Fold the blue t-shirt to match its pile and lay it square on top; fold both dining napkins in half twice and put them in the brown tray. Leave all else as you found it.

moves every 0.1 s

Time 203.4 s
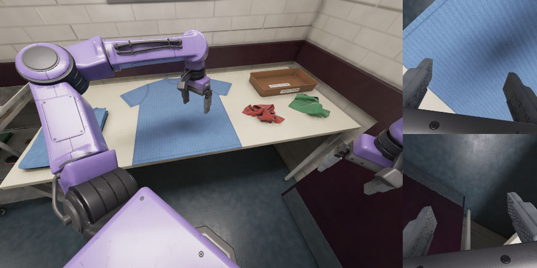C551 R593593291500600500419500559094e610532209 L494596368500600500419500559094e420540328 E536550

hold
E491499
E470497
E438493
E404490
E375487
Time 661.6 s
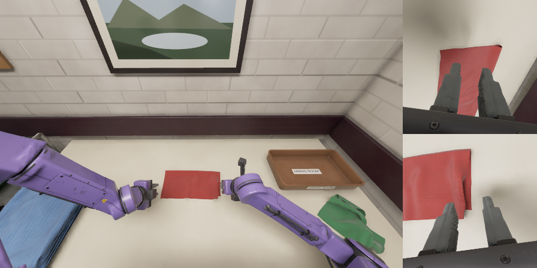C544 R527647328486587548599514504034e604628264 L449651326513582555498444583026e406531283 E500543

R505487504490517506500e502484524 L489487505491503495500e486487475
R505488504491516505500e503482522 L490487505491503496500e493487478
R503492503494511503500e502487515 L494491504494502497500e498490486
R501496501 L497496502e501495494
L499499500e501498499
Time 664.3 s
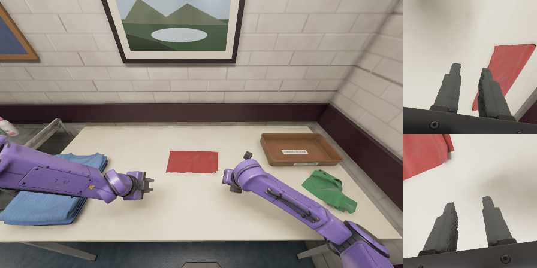C544 R528643330489591540596519482034e605622272 L445646328520587546498454589026e402526274 E500543

hold
hold
Le496502499
Le488507497
Le480512495
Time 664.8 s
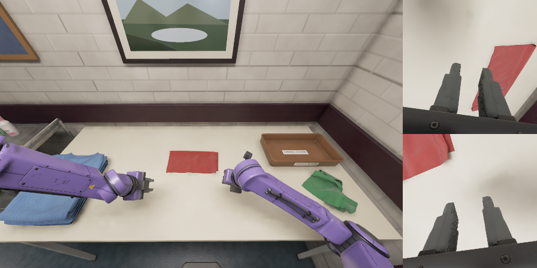C544 R528643330489591540596519482034e604622272 L445646328520587546498453589026e400527274 E500543

Le475516493
Le472520492
L500500500500500500540e470524491
R501500501500504501500e502497502 L502500506498499502540e488513501
R501500503501511503500e504492504 L505501516495499504540e521494517
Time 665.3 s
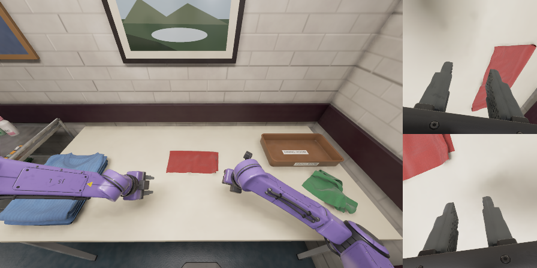C544 R529643330489591540596520481034e605622273 L445646328519587545498454589060e389535271 E500543

R502500504502516504500e506488507 L509501524493498506520e551477530
R503501504502518505500e506487508 L513502528492498507500
R503501503501519506500e505487508 L513503528492497507500
R501500503501519506500e503488509 L512503529493497507500
R500500503501519505500 L511504529493497507500e533507522
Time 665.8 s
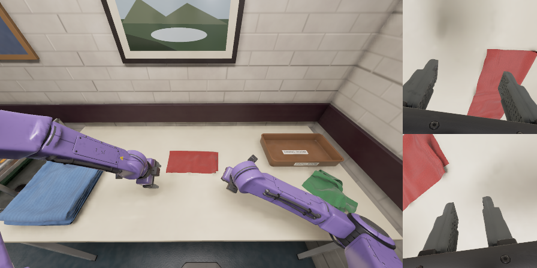C544 R529643331494589544587527458034e606617276 L449647339509593536499464593080e416526284 E500543

R499500503502518505500 L511505528493497506500e512517521
R499501502501518506500 L511506527492498505500
R500501502501517509500 L512506527492499504500
R500501501501515511500 L513507527492499502500
R499501501501514513500 L513509528493499501500
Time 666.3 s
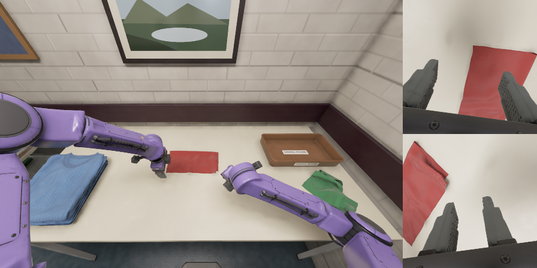C544 R529643332497588547568536436034e606617276 L455650352500597524499476597080e420537294 E500543

R498501502501513513500 L513511529494500500500
R498501502500513514500 L512512529494500500500
R498502502500513514500e509495494 L512513528494500500500
R498502502501514514500 L511514527494500500500
R498502501501513514500 L509514525494500500500
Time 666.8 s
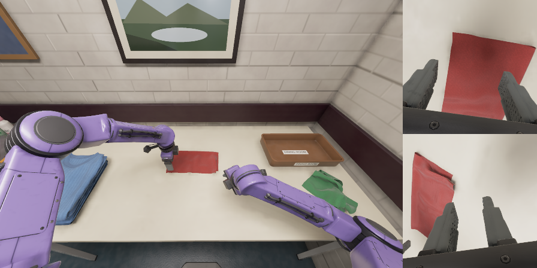C544 R528644333488586550540550423034e610616273 L461656367499599512499488599080e424552303 E500543

R498502502501512514500e509496491 L508514524494500499500
R498503502501512515500e512491492 L507514522495500499500
R497503503501512515500 L506515521495500500500
R497504502502511515500 L505515518496500500500
R497505501503509515500 L503514513496500500500
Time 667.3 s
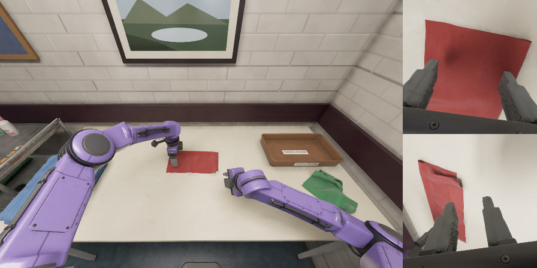C544 R527645334479581555512558419034e614614269 L464663377500600502499498600080e432569308 E500543

R497507501506505513500 L501513507
R495509500509500511500 L501511502
R495508500509497507500 L500508500
R497505499
hold
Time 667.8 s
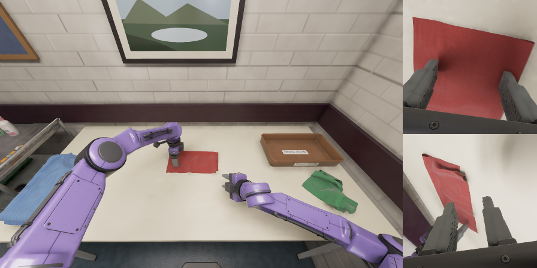C544 R525649335468571563501567426034e617614262 L465667378500600500499500600080e435575309 E500543

hold
hold
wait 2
R501500500 L501500501
hold
hold
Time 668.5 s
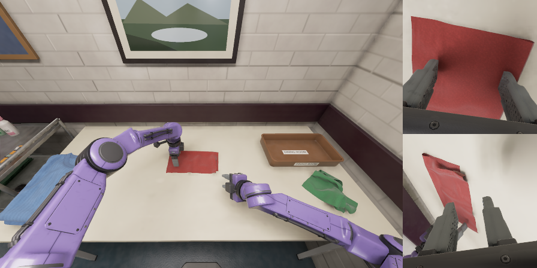C544 R526649335468571563501567426034e618614262 L465668379500600501499499600080e436575309 E500543

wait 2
L500502500
L500505500
L500508500
L500508500
L500508500
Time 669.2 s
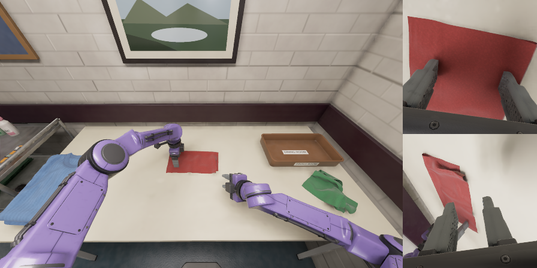C544 R526649335468571563501567426034e618614262 L465670379500600501499499600080e436577309 E500543

L500508500
hold
L500502500
L500502500500500500497
R500500500 L500502500500500500490
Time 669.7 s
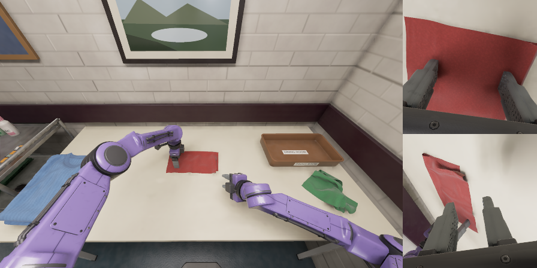C544 R526649335468571563501567426034e618614262 L465672379500600500499500600077e437579309 E500543

L500501500500500500505
L500501500500500500509
hold
hold
hold
L495501491500494500500
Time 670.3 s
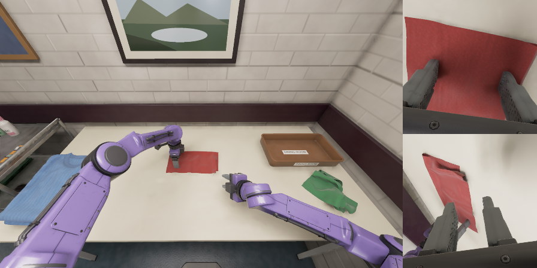C544 R526649335468571563501567426034e618614262 L465672379500600500499500600079e437579309 E500543

L490501482500489500500
L487501474500485500500
L487501472500484500500
L489502471500483500500e481475495
L491502471500483500500
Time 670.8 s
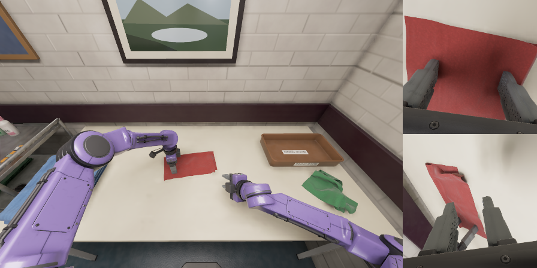C544 R526649335468571563501567426034e618614262 L461672370500600500480500598079e429568308 E500543

L496501471500483500500
L498502470500483500500
L500502470500484500500
L500502469500484500500
L501502470500484500500
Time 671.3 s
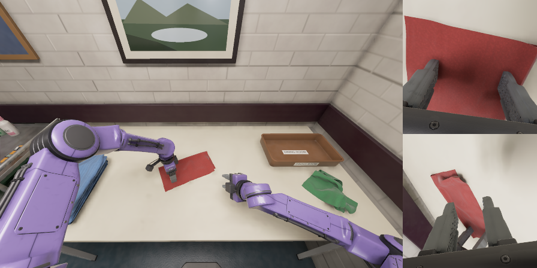C544 R526649335468571563501567426034e618614262 L459672355500600500453500588079e427557306 E500543

L502502470500483501500
L503502470500484501500
L503502472500485500500
L502502481500490500500
L501502491
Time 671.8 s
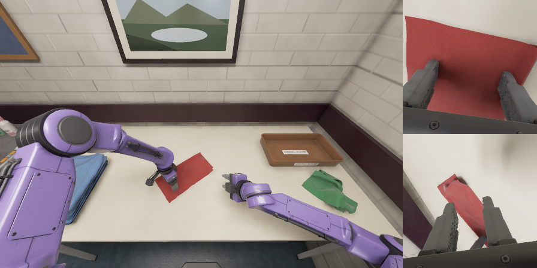C544 R525649335468571563501567426034e618614262 L460672342500600500433500574079e431549303 E500543

hold
hold
Le498503501
Le487507501
Le476513502
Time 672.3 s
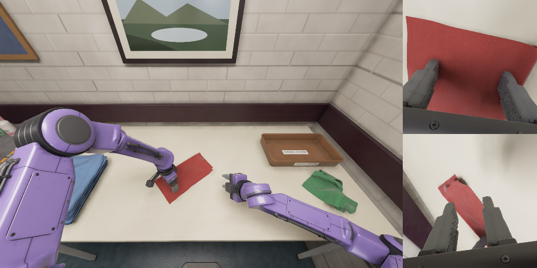C544 R526649335468571563501567426034e618614262 L460672342500600500432500573079e429549303 E500543

L500502500e469517501
Le466521500
Le465526499
L502502493500496501500e474519498
L505501482500490500500
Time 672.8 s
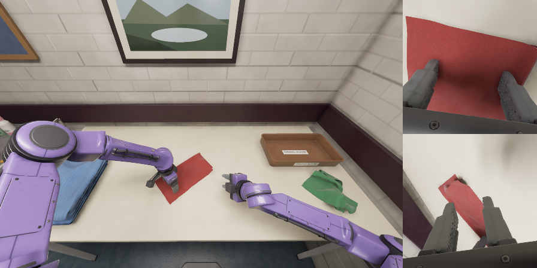C544 R526649335468571563501567426034e618614262 L461672341500600500431500573079e415558303 E500543

L509501472500485500500
L512501468500482500500
L514501467500481501500
L514501468500482501500e519485500
L514501468500483500500
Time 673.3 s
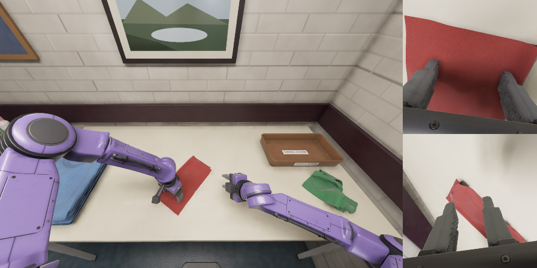C544 R526649335468571563501567426034e618614262 L466672327500600500414500552079e420551302 E500543

L514501468500484500500
L515501469500484500500
L517501469500485500500
L518501470500486500500e532488498
L518501470500486500500e533490497
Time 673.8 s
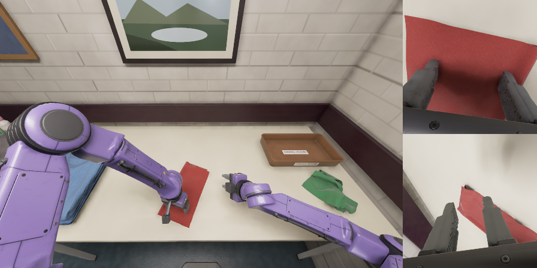C544 R526649335468571563501567426034e618614262 L473672313500600501404500529079e432544301 E500543

L517501470500487500500
L516501469500488500500
L516501468499489501500e537491492
L516501468499489501500e532494492
L515501468500489500500e530496491
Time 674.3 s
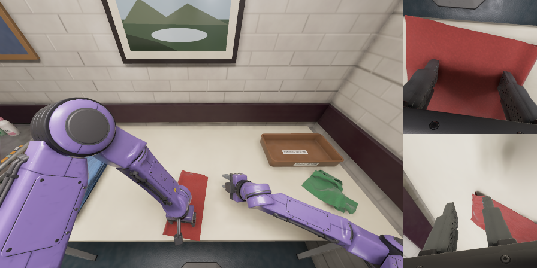C544 R526649335468571563501567426034e618614262 L481672298500600500400500509079e448540298 E500543

L514502467500490500500e523499494
L510502474500493500500e514502498
L506502486500496500500e505503501
hold
hold
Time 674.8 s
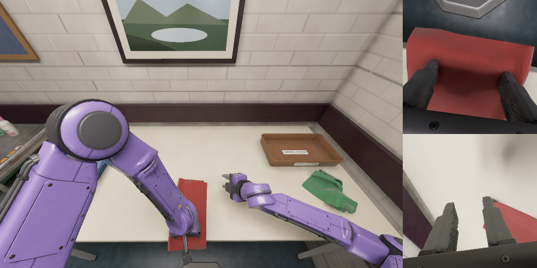C544 R526649335468571563501567426034e618614262 L485672289500600500400500498079e454539296 E500543

hold
hold
hold
hold
R500497500 L501499501
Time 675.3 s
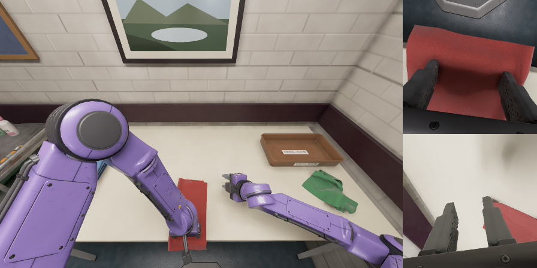C544 R526649335468571563501567426034e618614262 L485672289500600500400500498079e454539296 E500543

R500490500e500492500 L501492501e501492501
R500481500e500483500 L501482501e500483500
R500473500e500476501 L500473501e498474499
R499472499e500475501 L500472500e497473499
R500474500e500476500 L500474500e499475500
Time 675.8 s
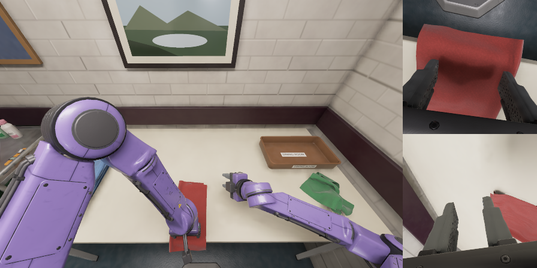C544 R526647335468571563501567426034e618612262 L485671289500600500400500499079e453537296 E500543

R500476500e500476500 L500476500e500476501
R500479500e500477499 L500478500e502478501
R500483500e499479499 L500483500e504482502
Re499488499
hold
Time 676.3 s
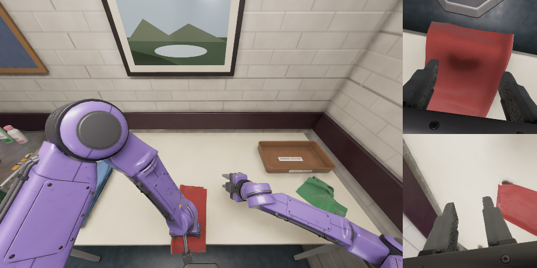C544 R526649335468571563501567426034e618614262 L485672289500600500400500499079e454539296 E500543

hold
hold
hold
hold
R494505494502500500532 L486490505500507498460
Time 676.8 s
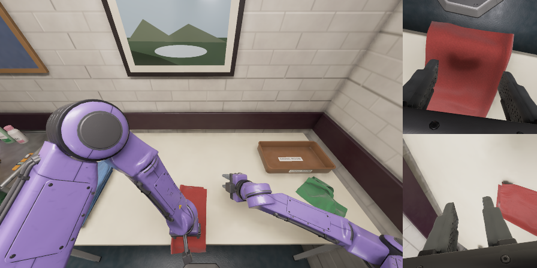C544 R526648335468570563501567426034e618614262 L485672289500600500400500499079e454539296 E500543

R489512488504500500500 L472481509500514496460
R484516483505500500500 L463475513501519495462
R481515481505500500500 L463475512501520495500
R481514480504500499500 L466477513502520494500
R482514479504500500500 L471480513502518493500
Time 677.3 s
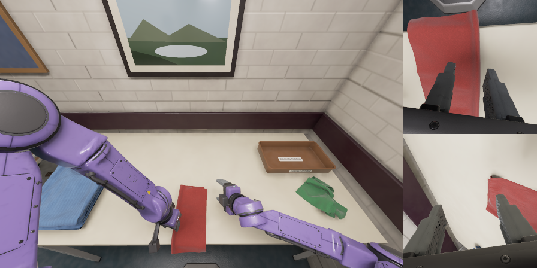C544 R518655327468566568501572431066e615620259 L469661295509600501404509528038e432531292 E500543

R485510483504500500500 L478486511502514494500
R486506487 L484491508502510496500
R488504490502500500500e496496514 L489494506502508497500
R488504489502500501500e500479535 L491494507502506497500
R490504490e501460555 L491494507502506496500
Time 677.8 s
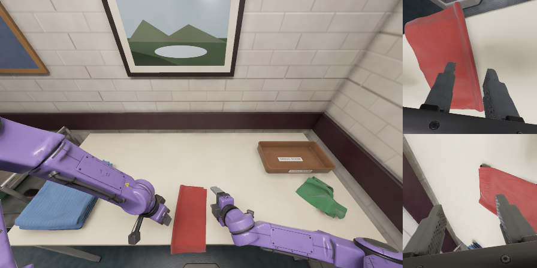C544 R512658321468562571500575434066e611622263 L462657298517599502411514543038e413530287 E500543

R488507488502500500500e491453566 L487492509502508495500
R484509483503500499500e477457567 L482490512503511493500
R480511477504500499500e465474555 L479488516504514492500
R476511472505500499500e460494539 L477487517504516490500
R475511471505500499500e459509525 L478486518505517490500
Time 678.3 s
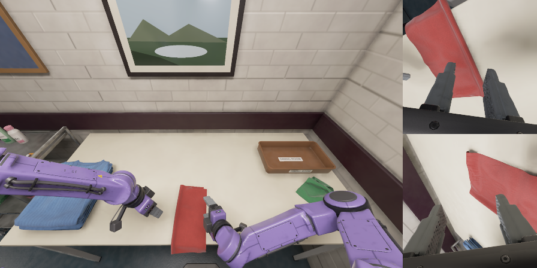C544 R503663311468558575501580439066e601608288 L454652305530595502423522560038e390538275 E500543

R478510471505500500500e461516516 L480486517505517490500
R481510472505500500500e465517510 L482486517505517490500
R486509473504500500500e470516505 L483487516506515488500
R490508474504500500500e474515502 L483487516507514487500
R492507475503500500500e478514500 L484487515509512486500
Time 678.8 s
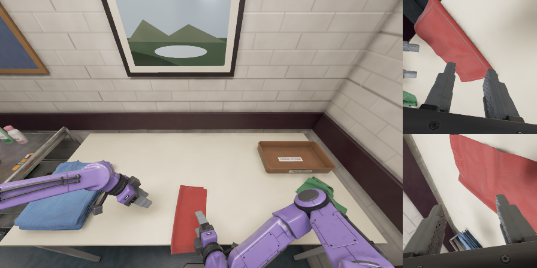C544 R496667299468552580501584446066e586615293 L445646312548588502445528579038e370557256 E500543

R494506475503500500500e479513499 L485487514509511486500e483550466
R495506476503500500500e479512498 L488487514509510485500e488553469
R496506476503500500500e479512498 L488488513509510485500e494547475
R496506477503500500500e480513497 L487488513510510485500
R496505478503500500500e481512495 L488488513510510485500
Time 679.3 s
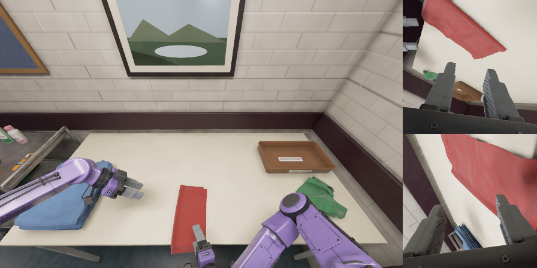C544 R494669289468548582501586449066e576621292 L440640318566575505464526590038e365579243 E500543

R496506479503500500500e482512494 L489488513509510485500
R497506480503500500500e482511494 L489488513509510485500
R497507481503500500500e482511494 L489489513509510485500
R497508483503500500500e482510494 L490489513510509485500
R496510485502500500500e483508494 L491489512509508484500
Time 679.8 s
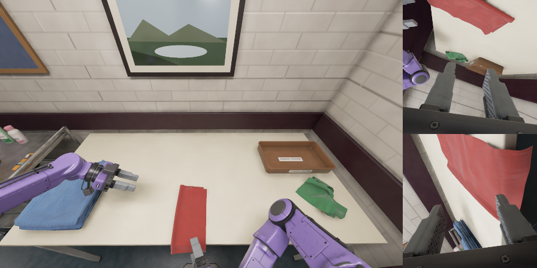C544 R492673279468543584501589454066e568626290 L434634325584554502486517598038e366573248 E500543

R497512486502500500500e483507494 L492489512509506483500
R497514487502500500500e482506495 L492489512508504482500
R497518488e481506495 L492490512508503481500
R497521490501500500500e482506494 L492490512508502481500
R497524490501500500500e484508491 L493490512508502480500
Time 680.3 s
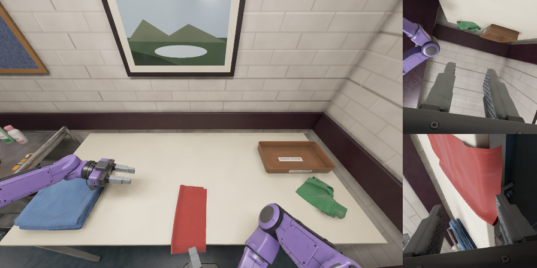C544 R490679274468541585500590457066e559629287 L430630329595530501496508600038e368571257 E500543

R498526491501500500500e485508490 L493490511508502480500
R498523493501500500500e486506492 L495492509507502483500
R500514496 L497495506504501490500
hold
R500501499
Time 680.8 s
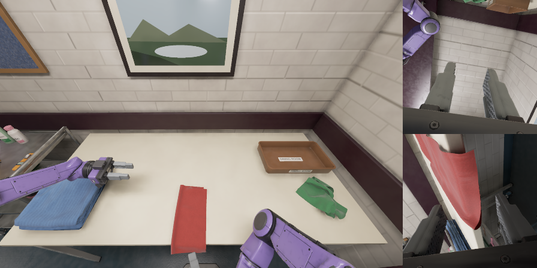C544 R490688271468540586500591458066e555632284 L428627333600509501499500600038e371573265 E500543

hold
R500500500
R500503502500500500490
R499511506
R497516510e484493505
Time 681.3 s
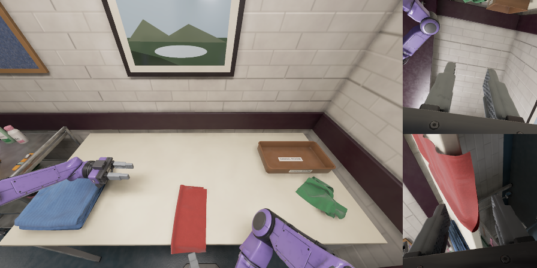C544 R489690272468540586500591458056e554631284 L428627333600509501499500600038e371573265 E500543

R496513513e481489509
R495507516
R495503517
R495501517
R495500517
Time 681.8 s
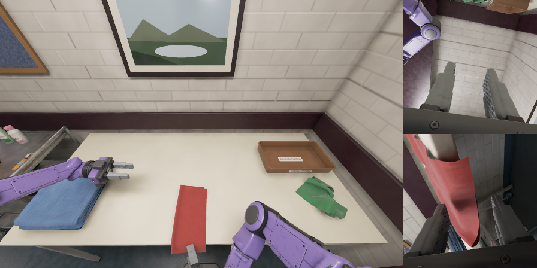C544 R487693278468540586500591458056e547626288 L428627333600509501499500600038e371573264 E500543

R496499515
R497496510
R499492504
R500489500
R500490498
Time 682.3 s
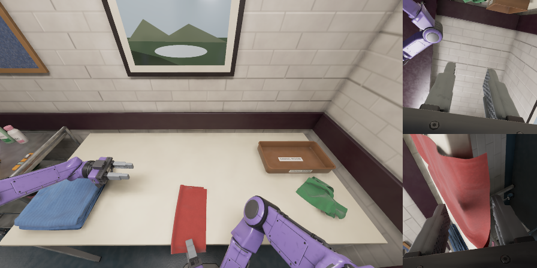C544 R486690282468540586501591458056e547623291 L428627333600509501499500600038e371573264 E500543

R500493499
hold
hold
hold
R500500500500500500460
R500500500500500500460
